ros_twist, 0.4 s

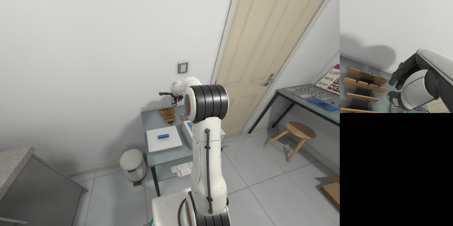R 776 -107 122, 8 -4 -100, 95 -30 9, 14, tips 21 49 177, 33 84 178, 9 84 178, -14 57 94, -30 56 85. Base. Camera 24 134 710, 73 -20 -65, -26 -97 0

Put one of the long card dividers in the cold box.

twist: {linear: {x: 0.132, y: 0.095, z: -0.029}, angular: {x: 0.01, y: -0.17, z: 0.61}}
gripper: {position: 0.014}
thumb: {thumb_x: 0.000, thumb_y: 0.000, thumb_z: 0.000}
index: {index_x: 0.000, index_y: 0.000, index_z: 0.000}
middle: {middle_x: 0.000, middle_y: 0.000, middle_z: 0.000}
ring: {ring_x: 0.000, ring_y: 0.000, ring_z: 0.000}
little: {little_x: 0.000, little_y: 0.000, little_z: 0.000}
cmd_vel: {linear: {x: 0.000, y: 0.000}, angular: {z: 0.000}}
